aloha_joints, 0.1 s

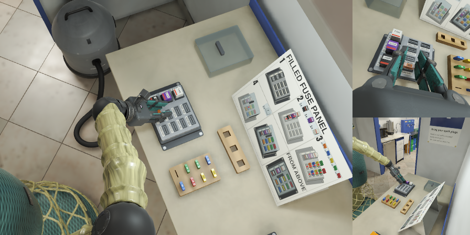R joints 136 10 50 123 68 61 122, 693 61 94, 72 -7 -69, -9 -100 0, 28. Torso joints 535. Camera 495 -359 1297, 18 29 -94, 88 -47 2
[2.377, 0.178, 0.878, 2.138, 1.181, 1.063, 2.130, 0.25, 0.535]

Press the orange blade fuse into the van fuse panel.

[2.377, 0.180, 0.877, 2.139, 1.180, 1.063, 2.130, 0.00, 0.535]
